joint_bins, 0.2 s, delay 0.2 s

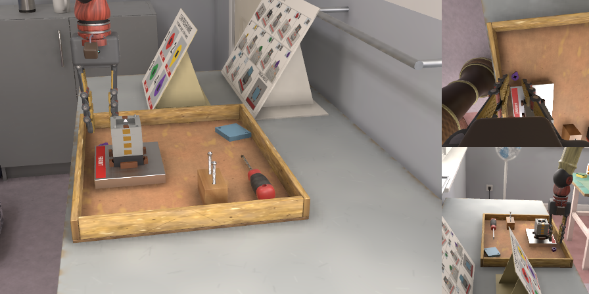R joints -36 28 37 98 -1 17 -59, 431 286 74, 0 -1 -100, 100 9 0, 31. Torso joints 352. Base. Camera 616 -842 494, 5 92 -40, 100 -5 0

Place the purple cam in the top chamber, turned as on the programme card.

128 128 128 128 128 128 128 59 128 128 128 128
